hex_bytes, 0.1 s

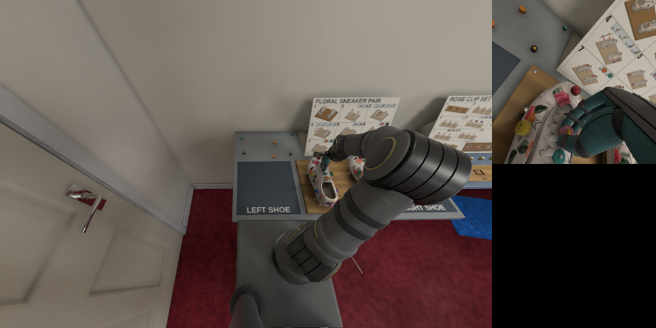R 348 616 397, 0 96 -28, 33 26 91, 9, tips 13 27 105, 19 48 105, 5 48 105. Base. Head 0 56. Camera 1536, 0 83 56, 100 0 0

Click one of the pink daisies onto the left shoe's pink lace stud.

8017FD80E800800800FFF800800800800800800800800800800800800800800
